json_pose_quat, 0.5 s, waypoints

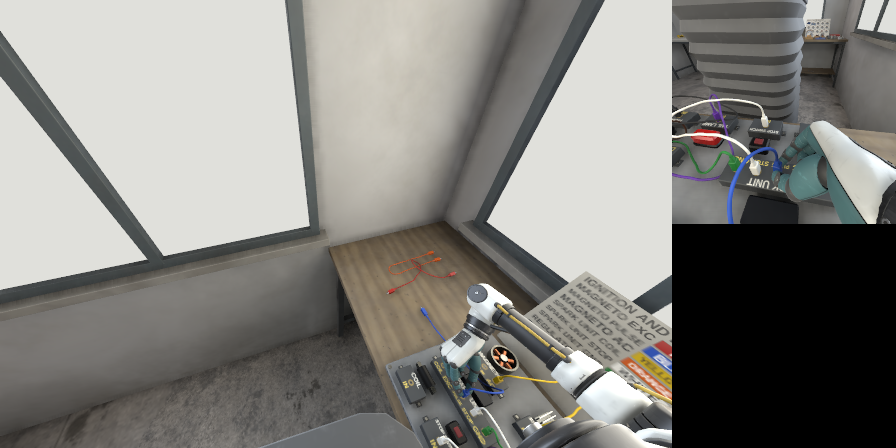R 170 -386 62, -60 7 -80, 8 100 3, 0, tips 16 35 124, 16 57 125, 7 45 63, -10 43 56, -22 42 51. Base. Camera 83 -40 738, 75 -19 -63, -25 -97 -1
{"arm": {"position": [0.170, -0.386, 0.062], "rotation": [0.318, -0.033, -0.947, -0.027], "gripper": 0.000, "thumb": [0.016, 0.035, 0.124], "index": [0.016, 0.057, 0.125], "middle": [0.007, 0.045, 0.063], "ring": [-0.010, 0.043, 0.056], "little": [-0.022, 0.042, 0.051]}, "base": [0.000, 0.000, 0.000]}

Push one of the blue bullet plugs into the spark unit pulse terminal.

{"arm": {"position": [0.169, -0.388, 0.055], "thumb": [0.019, 0.063, 0.112], "index": [0.022, 0.028, 0.111], "middle": [0.007, 0.045, 0.064]}}
